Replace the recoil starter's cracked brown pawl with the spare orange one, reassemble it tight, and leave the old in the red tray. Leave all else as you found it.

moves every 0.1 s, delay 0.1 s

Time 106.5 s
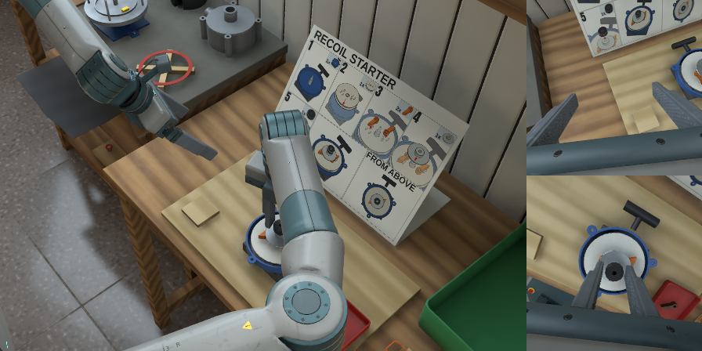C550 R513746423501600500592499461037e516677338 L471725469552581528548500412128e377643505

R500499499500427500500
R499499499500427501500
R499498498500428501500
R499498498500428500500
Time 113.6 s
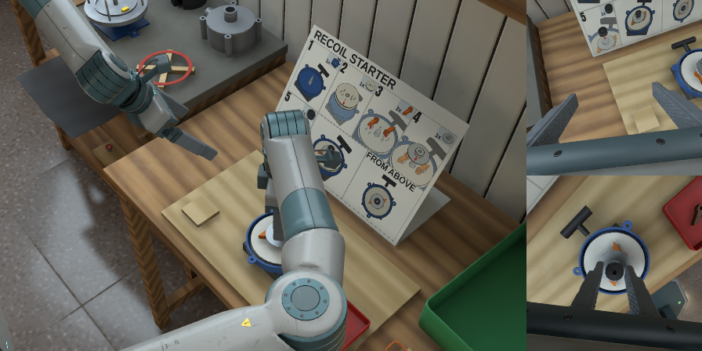C550 R513746423500600499494499400037e516676338 L471725469552581528548500412128e377643505

R499500499500427500500
R500500499500427500500
R500499499500427500500
R500499498500428500500
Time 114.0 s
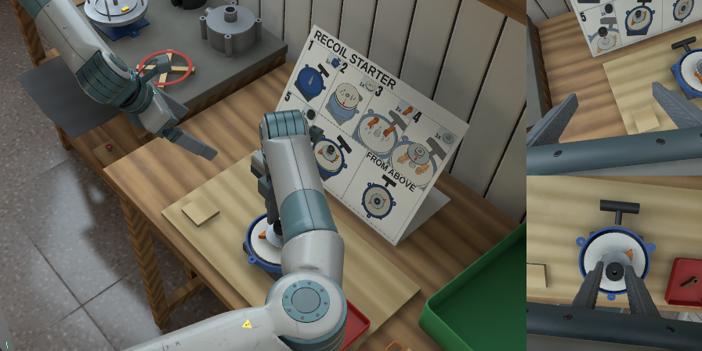C550 R513746423500600499569499428037e516677338 L471725469552581528548500412128e377643505

R500499498500428500500
R500499498500428501500
R499499499500428501500e500501500
R499499499500428501500
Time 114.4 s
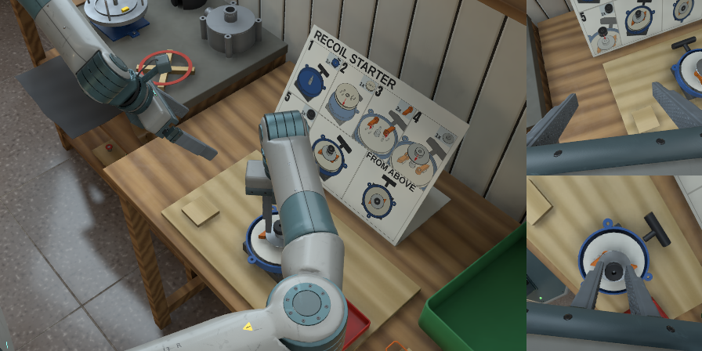C550 R513746423501600500600499502037e516678338 L471725469552581528548500412128e377643505

R499499499500427500500
R499499499500427500500
R500499499500427500500
R500499499500428500500
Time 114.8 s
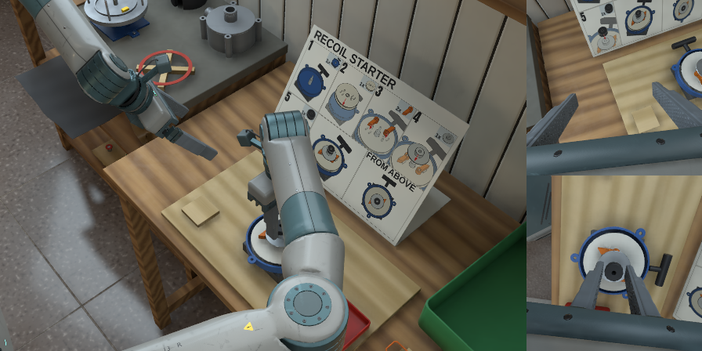C550 R513746423500600500567500574037e517678338 L471725469552581528548500412128e378643505

R500499498500428500500
R499499498500428500500
R499499499500427500500
R499499499500427500500
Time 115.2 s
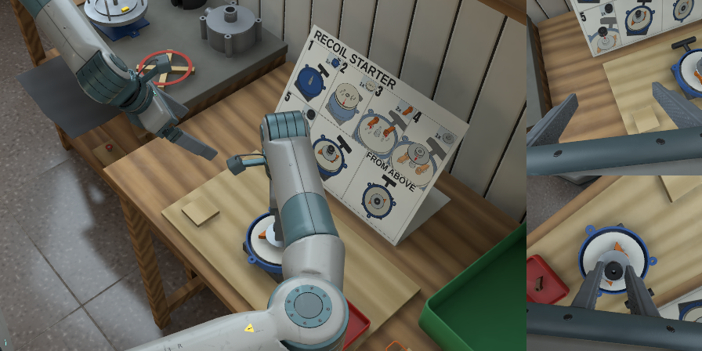C550 R513746423500600500491500600037e517679338 L471725469552581528548500412128e378642505

R500499499500427500500
R500499499500428500500
R500499499500428500500
R500499499500440500500
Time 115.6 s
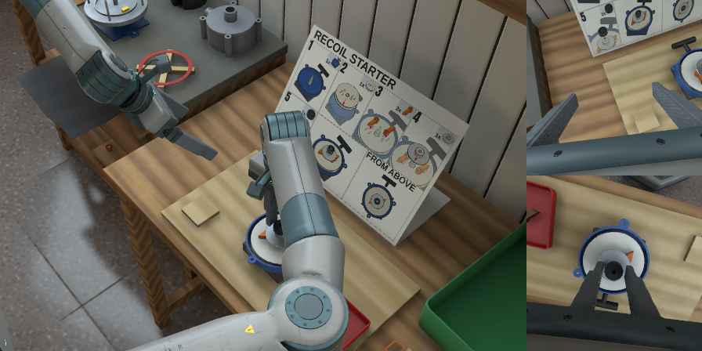C550 R513746423500600500421500561037e517679338 L471725469552581528548500412128e378642505

R499499498500462500500
R499499498500482500500
hold
R500499499500499500484
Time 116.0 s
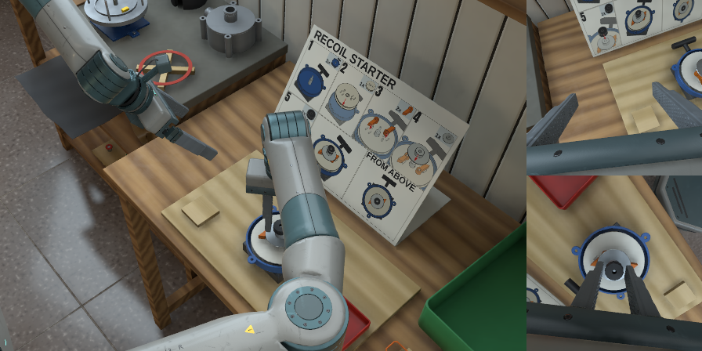C550 R513746423499600500401499513037e517680338 L471725469552581528548500412128e378642505

R500499499500500500500
hold
hold
R500499499500512500500
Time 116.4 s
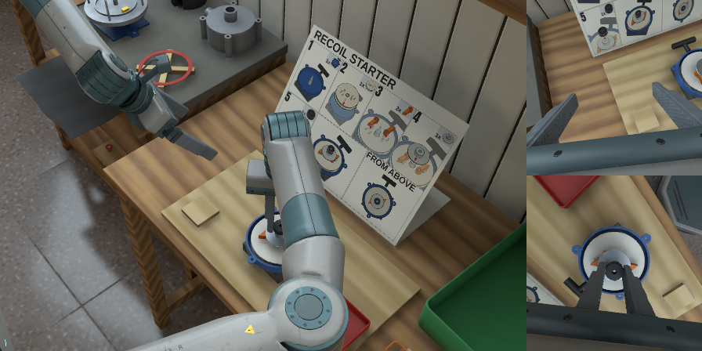C550 R513746423499600500401499511029e517680338 L471725469552581528548500412128e378642505

R500499499500534500500
R500499499500555500500
R499499499500567500500
R499499499500571500500
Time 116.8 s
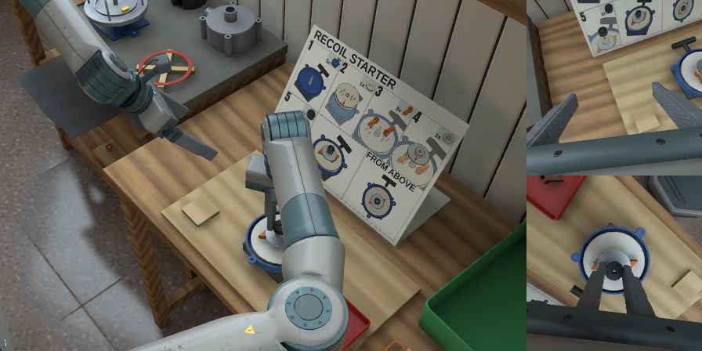C550 R513746423499600500408499540029e517680338 L471725469552581528548500412128e378642505

R499499499500572500500
R499499499500572500500e499497503
R499499499500572500500
R499499499500572500500
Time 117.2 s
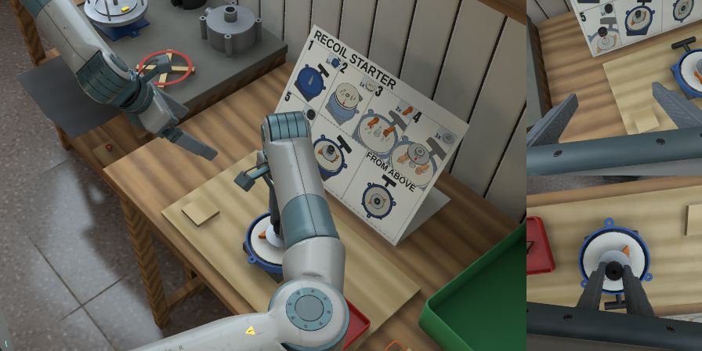C550 R513746423500600500465500594029e517679338 L471725469552581528548500412128e378643505

R499499499500572500500
R499499499500573500500
R499499500500573500500
R499499500500573500500
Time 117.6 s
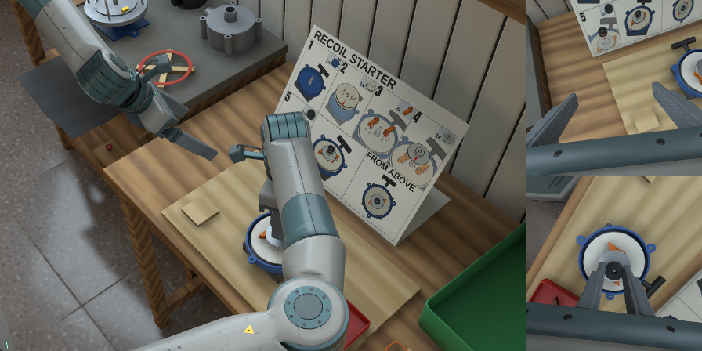C550 R513746423500600500545500589029e517678337 L471725469552581528548500412128e377643505

R499499500500572500500
R499499500500572500500
R500499500500572500500
R500499500500573500500
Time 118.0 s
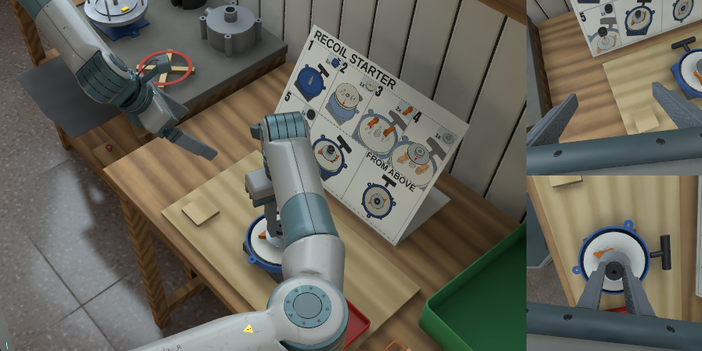C550 R513746423500600500596500528029e517678338 L471725469552581528548500412128e377643505

R500499500500573500500
R500499500500573500500e499497502
R500499500500572500500
R500499500500572499500
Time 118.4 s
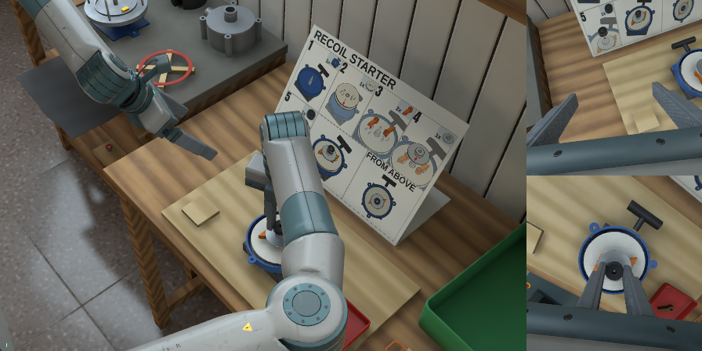C550 R513746423500600500586500448029e516678338 L471725469552581528548500412128e377643505

R500499500500572499500
R500499500500573499500
R500499500500573499500
R500499499500573499500
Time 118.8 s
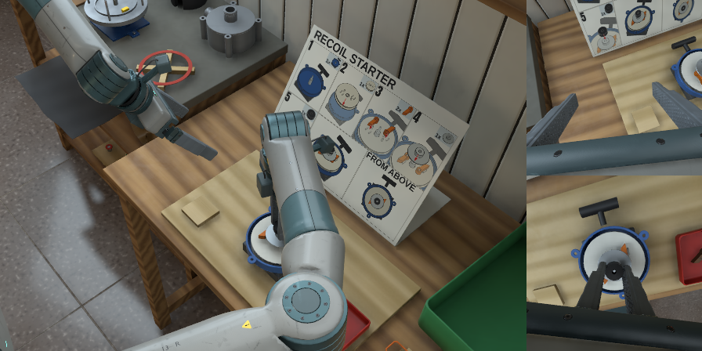C550 R512746423500600500521500402029e516676338 L471725469552581528548500412128e377643505

R500499499500573499500
R500499499500572500500e499495502
R500499499500572500500
R500499499500560500500
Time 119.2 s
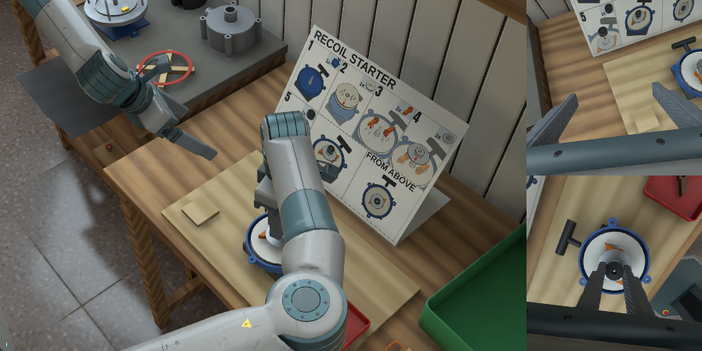C550 R513746423500600500442500418029e516676338 L471725469552581528548500412128e377643505

R500499499500539500500
hold
hold
hold
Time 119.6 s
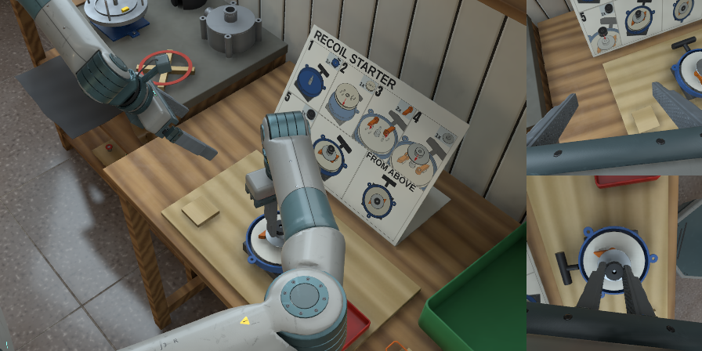C550 R513746423500600500409500459029e516674338 L471725469552581528548500412128e377643505

hold
R500499499500500500510
R500499499500500500508
R499499499500496500500
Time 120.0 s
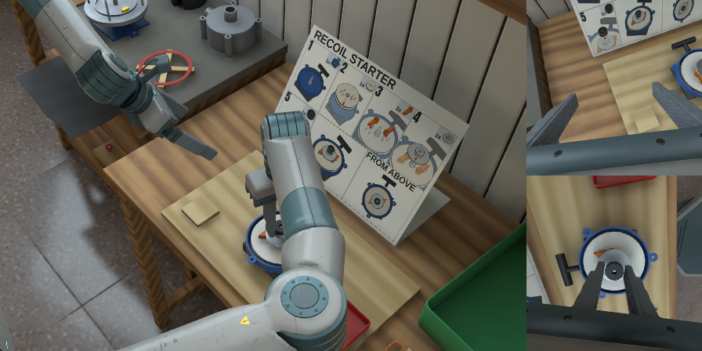C550 R513746423500600500408500460039e516674338 L471725469552581528548500412128e377643505

R499499498500478500500
R499499498500456500500
R500499498500439500500
R500499499500432500500
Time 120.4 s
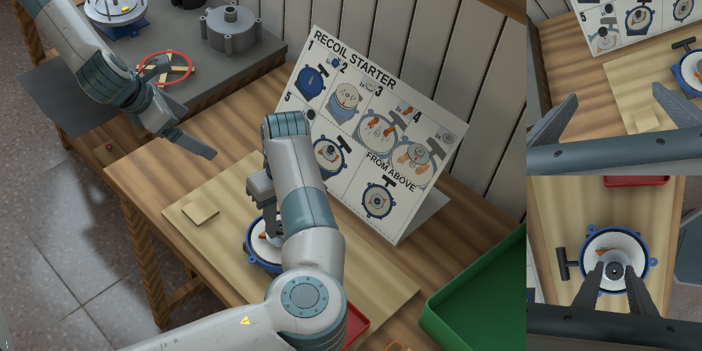C550 R513746423500600500418499443037e516674338 L471725469552581528548500412128e377643505

R500499499500430500500
R499500499500430500500
R499500499500429500500
R499499499500429500500
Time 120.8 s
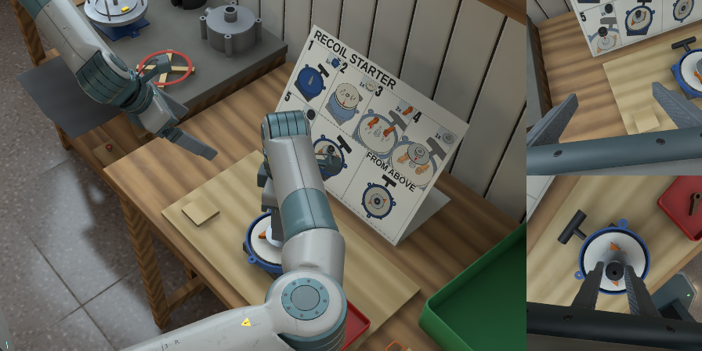C550 R513746423500600499482499402037e516676338 L471725469552581528548500412128e377643505

R500499499500429500500
R500499498501429500500
R500499498501429500500
R500499498500429500500
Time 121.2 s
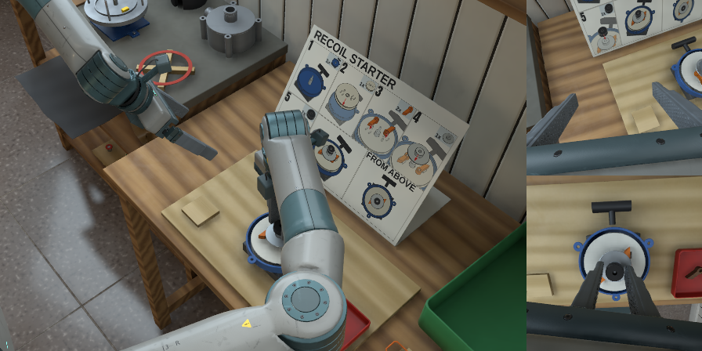C550 R513746423500600499559499419037e516677338 L471725469552581528548500412128e377643505

R500499499500429500500
R499499499500429500500
R499499499500429500500
R499499499500430500500
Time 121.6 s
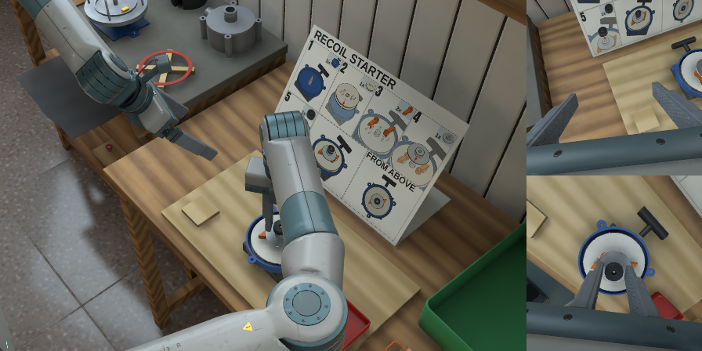C550 R513746423500600500599500486037e516678338 L471725469552581528548500412128e377643505

R500499499500430500500
R500499499500429500500
R500499499500429500500
R499499498500429500500e500501500
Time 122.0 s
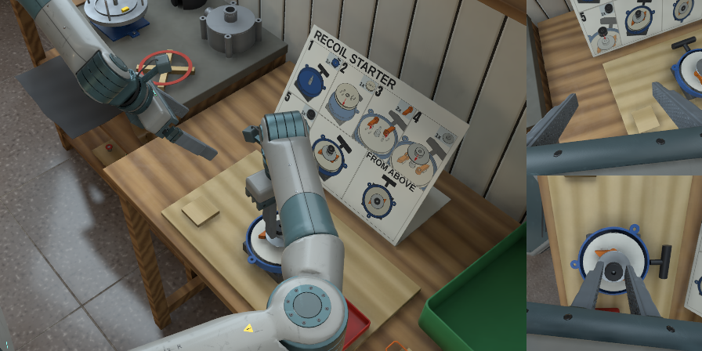C550 R513746423501600500579499562037e516679338 L471725469552581528548500412128e377643505

R499499498500429500500
R499499498500429500500
R500499499500429500500
R500500499500433500500
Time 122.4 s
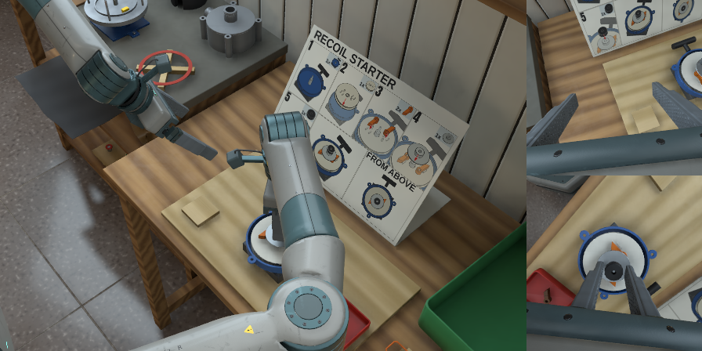C550 R513746423500600501510499600037e517679338 L471725469552581528548500412128e377643505

R500499499500452500500
R499499499500473500500
hold
R499499499500497500480
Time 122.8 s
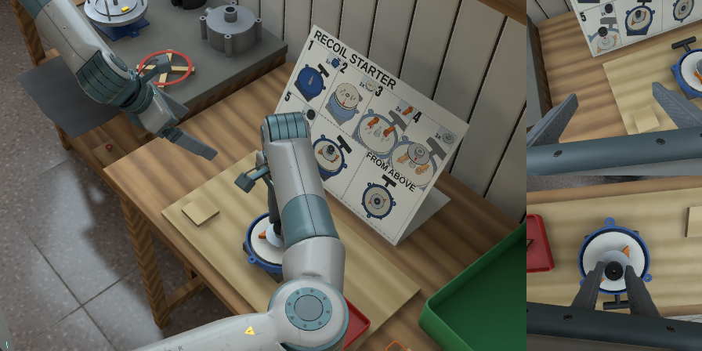C550 R513746423500600501452499587037e517680338 L471725469552581528548500412128e377643505

hold
hold
hold
R499499499500504500500
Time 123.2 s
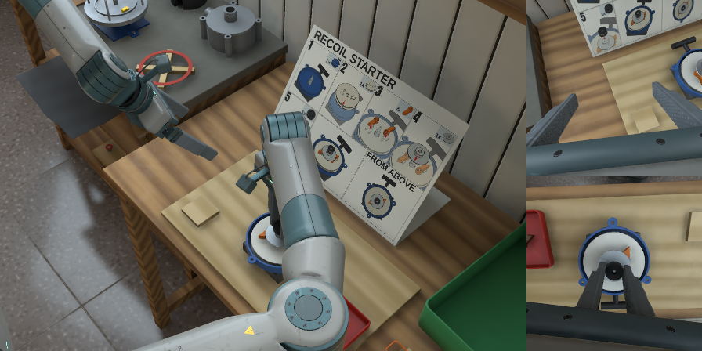C550 R513746423500600500449500586029e517680338 L471725469552581528548500412128e377643505

R499499499500523500500
R499499499500545500500
R499499499500561500500
R499499499500569500500
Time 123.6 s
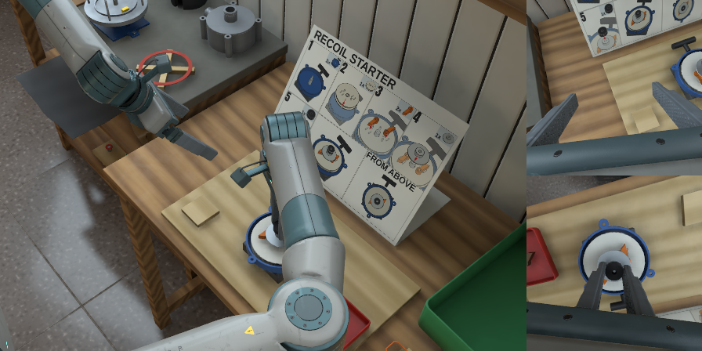C550 R513746423500600500477500597029e517679338 L471725469552581528548500412128e377643505

R499499499500571500500e499497503
R499499499500572500500
R499499500500572500500
R499499500500572500500
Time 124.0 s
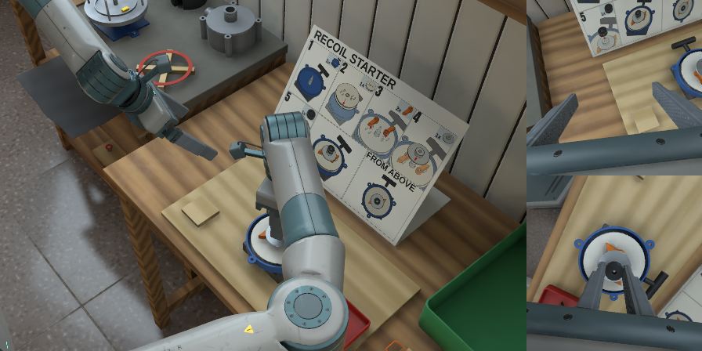C550 R513746423500600500554500584029e517679338 L471725469552581528548500412128e377643505

R499499500500572500500
R500499500500570500500
R500499500500559500500
R500499500500548500500
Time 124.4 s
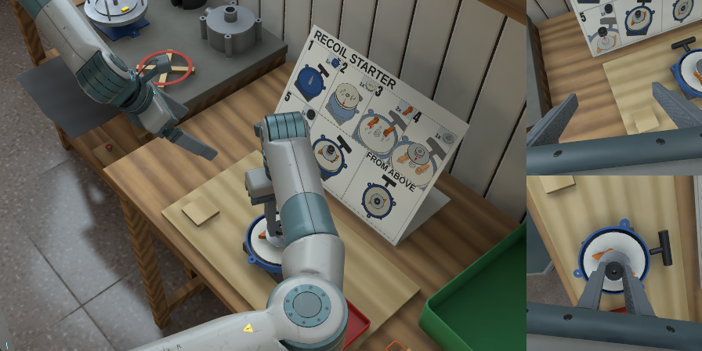C550 R513746423500600500598500520029e516678338 L471725469552581528548500412128e377643505

R500499500500539500500
R500499500500535500500
R500499500500533500500
R500499500500533500500
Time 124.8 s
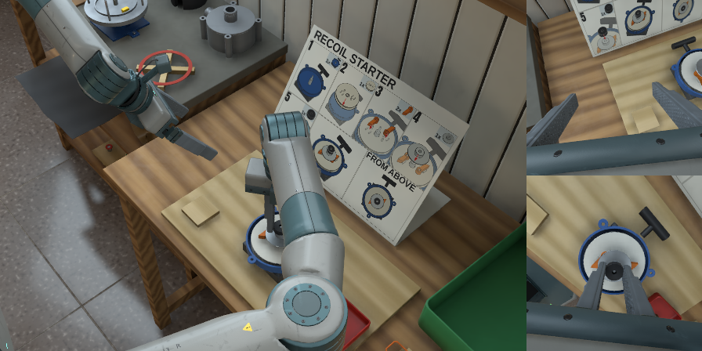C550 R513746423500600500597500475029e516678338 L471725469552581528548500412128e377643505

R500499500500533499500
R500499500500533499500
R500499500500533499500
R500499500500532499500
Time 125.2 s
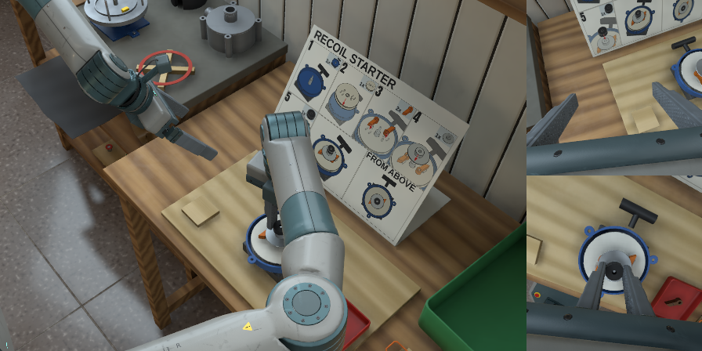C550 R513746423500600499581500442029e516678338 L471725469552581528548500412128e377643505

R500499500500527499500
R500499499501520500500
R499499498501515500500
R499499498500512500500
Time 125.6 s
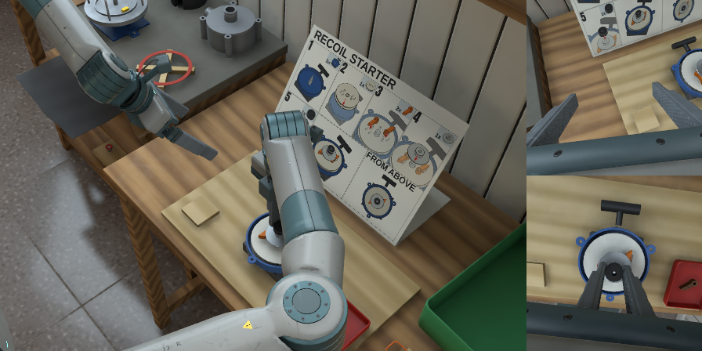C550 R513746423500600500562500421029e516677338 L471725469552581528548500412128e377643505

R499499499500512500500
R499499499500512500500e499497503
R499499499500518500500
R499499499500524500500
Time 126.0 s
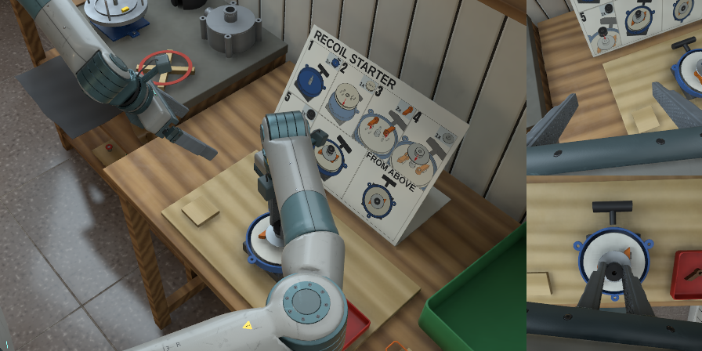C550 R513746423500600500550500414028e516677338 L471725469552581528548500412128e377643505

R499499499500530500500
R499499499500532500500
R499499499500527500500
R499499499500521500500
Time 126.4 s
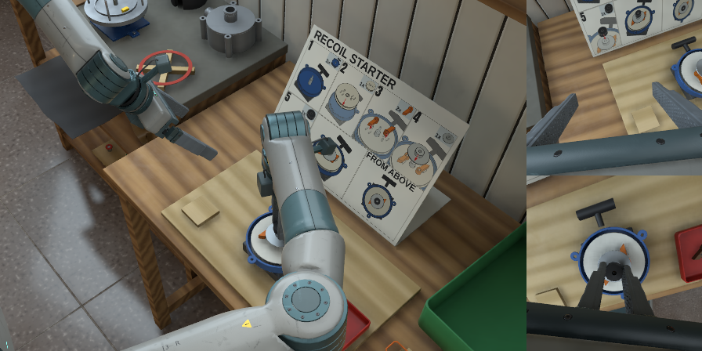C550 R513746423500600499522499402027e516676338 L471725469552581528548500412128e377643505

R499499499500496500500
hold
hold
hold
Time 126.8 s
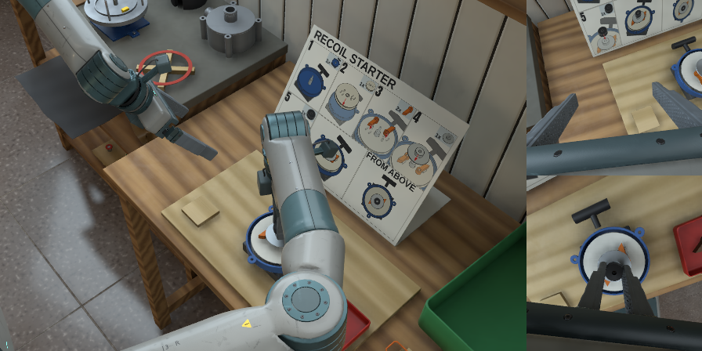C550 R513746423500600499519499402027e516676338 L471725469552581528548500412128e377643505

hold
R500499499500498500517
hold
hold
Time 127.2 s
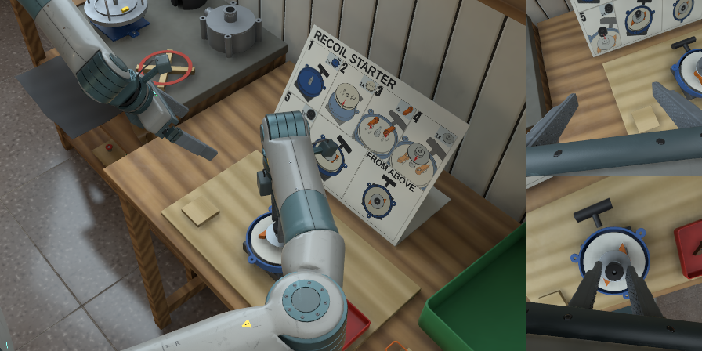C550 R513746423500600500521500402044e516676338 L471725469552581528548500412128e377643505

hold
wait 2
R499496498
R499491498
R500483498
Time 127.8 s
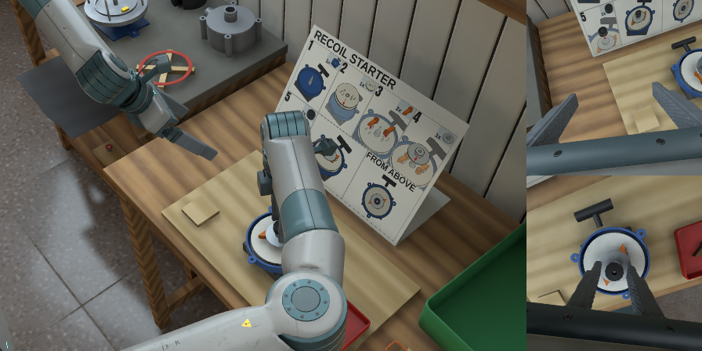C550 R513746423500600499522499402044e516676338 L471725469552581528548500412128e377643505

R501476496501500499500
R506470490501499497500
R512466482502499495540
R521465471503498492540
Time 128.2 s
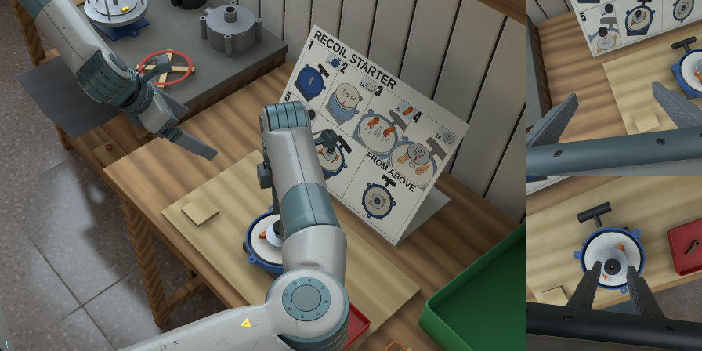C550 R514738422502600500522500403044e516672337 L471725469552581528548500412128e377643505

R528466461504498489540
R533470453504498487540
R536475448505497486540
R538482445505497485533
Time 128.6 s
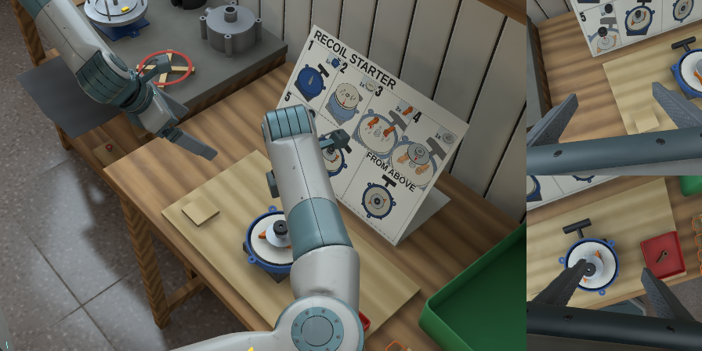C550 R523728410514599505525501403110e519666324 L471725469552581528548500412128e377643505

R540488443505497484500
R541494442504497484500e501500433
R541498442504497484500e498503433
R541500442504498485500
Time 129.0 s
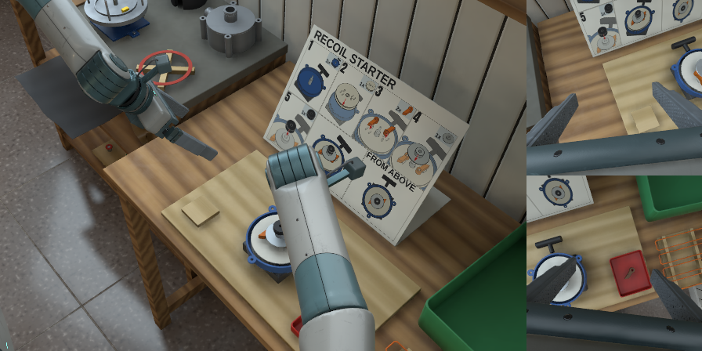C550 R535724394529595511528502404128e521664302 L471725469552581528548500412128e377643505

R540501441504498484500
R541501441504498484500
R540501442504497484500
R537500447504498486500e483514439
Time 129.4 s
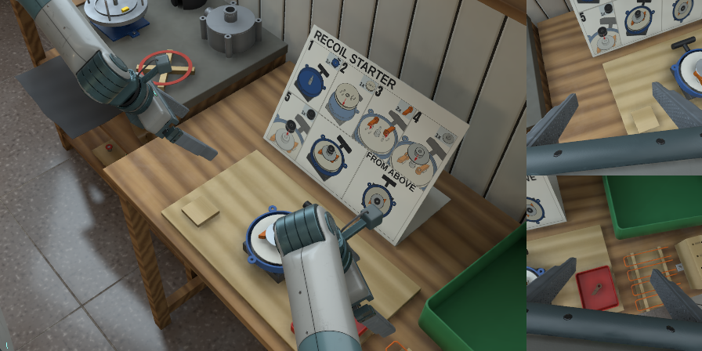C550 R550725372547587517531501405128e518667279 L471725469552581528548500412128e377643505

R531500454503498487500
R523500465502499490500
R515500476501499493500
R509499487
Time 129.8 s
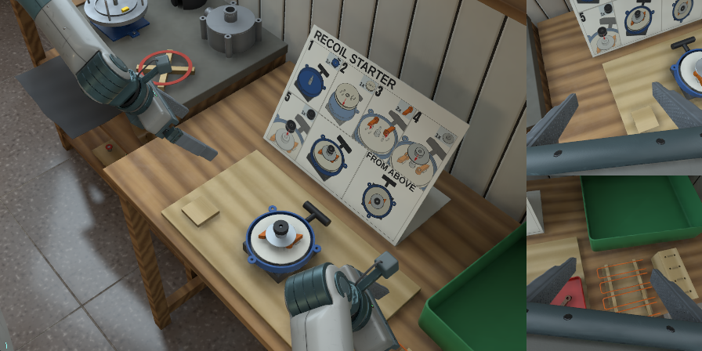C550 R560725358558579521534500406128e513671260 L471725469552581528548500412128e377643505

R503499494
R501499498500500499500
hold
hold
hold
